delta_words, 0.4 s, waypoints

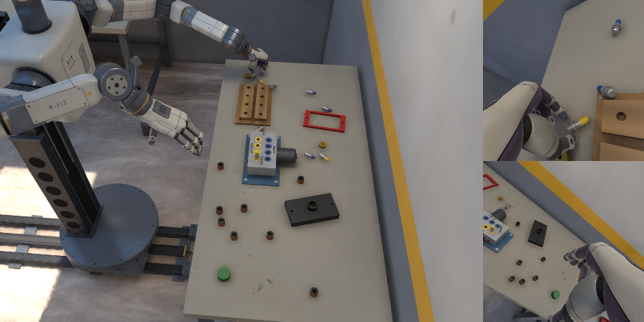R -159 772 692, 0 100 0, 100 0 -8, 96, tips 15 -12 123, 21 106 124, 4 106 125, -13 107 122, -28 104 102. L 70 1116 1371, 0 100 0, -86 0 -51, 11, tips 15 -28 124, 15 -65 125, 6 -43 74, -10 -40 66, -21 -39 60. Base. Camera 1144, 0 77 63, 100 0 0

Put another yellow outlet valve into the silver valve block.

R right 0 L right 2 down 13 cw 1 open 1t500500500i500499500m500500500r500500500l500500499
